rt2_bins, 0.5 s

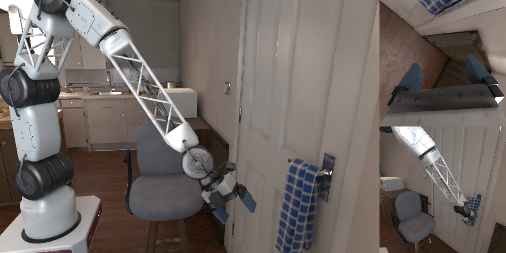R 679 -340 924, 60 -28 -75, 58 -50 64, 94. Camera 450 -895 1329, 15 96 -25, 99 -15 1

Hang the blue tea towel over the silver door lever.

0 110 128 136 128 128 128 0
